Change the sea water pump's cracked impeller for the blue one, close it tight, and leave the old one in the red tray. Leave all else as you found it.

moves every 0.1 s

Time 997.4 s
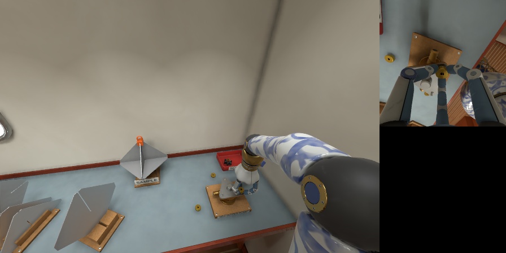C533 R555641345499600500501500400020t500482646i514509646m483507646e547540273

R501500499499511499500i483489490m521491488
R502500499500512500500e472502505
R502500499500513499500e467503506
R502499499500513499500e466505507
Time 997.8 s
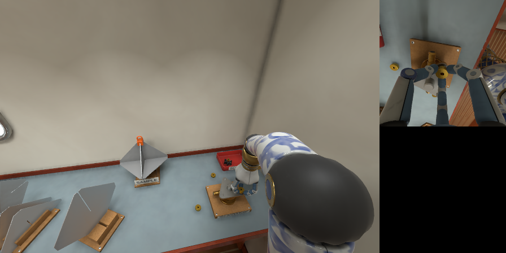C533 R554641345499600500484500401020t500482646i514509646m483508646e536541275

R502499499499514499500e467507508
R503499499499514499500e467509509
R503499499500514499500i484488489m522491488e467510509
R503499499500515499500e467512510
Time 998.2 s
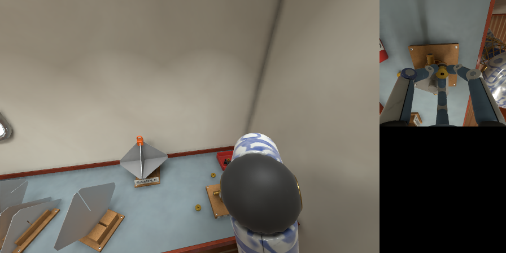C533 R554641345499600500460500408020t500482646i514509646m483508646e522544278

R503499498500514499500e468514511
R503498499500508499500
R503498499499503499500
hold
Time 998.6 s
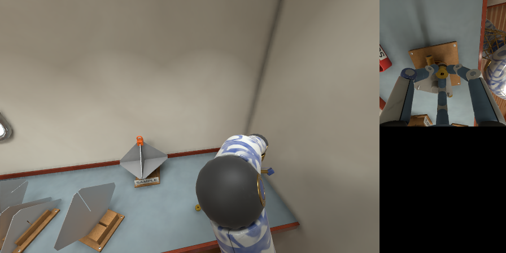C533 R554641345499600500450500413020t500482646i514509646m483508647e514548281

hold
Rt500509496i491493495m513495494e495502501
R503496499500498499500t500501500i499499500m501499500e492503501
R503493499500492499500t500499500i501500500m499500500e493502500
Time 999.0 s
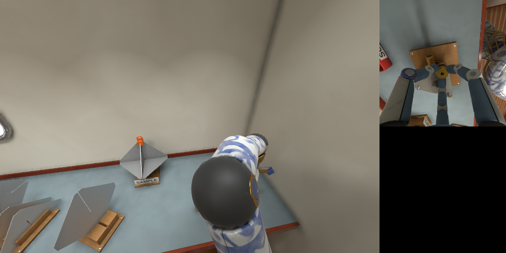C533 R555640345500600500452500412023t500481646i514510646m480509648e512549282

R502491498500482500500t500498500i501500500m500500499e495502499
R500494499499467500500t500497500i502501500m501500499e503498497
R500498500499454499500t500497500i503502500m500501499e515492494
R501500500499448500500t500496500i506503500m497503500
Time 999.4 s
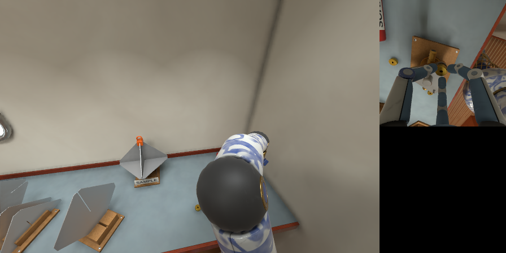C533 R555638345500600500505500400026t500478646i516510646m480510647e514547280

R500501500499448500500e527488490
R499500500499448500500
R500500500500448500500t500499500i502501500
R500500500500448500500
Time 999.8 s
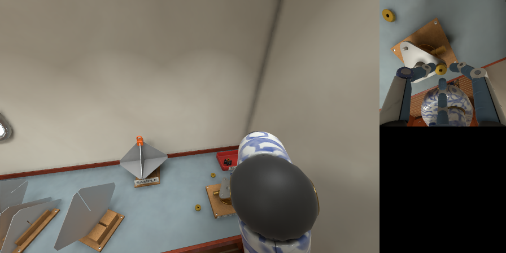C533 R555638345500600500575500434034t500476646i521513646m478512647e524543277

R500500500499448500500
R500500500499449500500m501500499
R500500500499448501500
R500500500499448501500
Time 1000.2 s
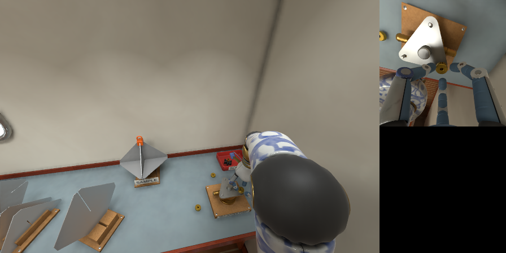C533 R555638345500600500600500507033t500476646i521513646m479512646e530541275

R500500500500449500500
R500499500500448500500
R500499500499448500500
R500500500499448500500e502500500
